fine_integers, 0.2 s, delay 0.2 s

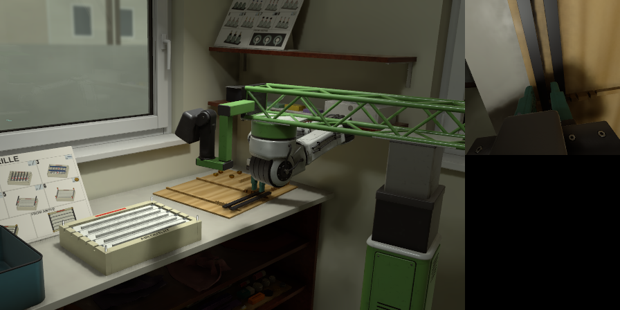R 582 -378 64, 0 0 -100, 100 -8 0, 27. Base. Camera -322 1280 678, 51 -82 -25, -84 -54 3
58153,-37820,6441,-23075,-21283,38,2711,0,0,0

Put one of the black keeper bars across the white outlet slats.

57716,-38847,6074,-23167,-21181,38,2711,0,-2,-5
